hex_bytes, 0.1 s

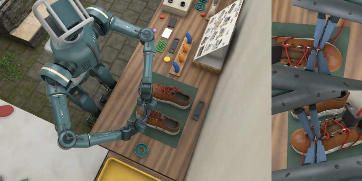R 26 1316 426, 51 63 59, 84 -22 -49, 5. L 42 1307 457, 4 93 -36, -84 22 49, 8. Base. Camera 1392, -2 90 43, 100 2 0

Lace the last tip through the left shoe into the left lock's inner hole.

800800800800800800FF5800800800800800800FFF800800800
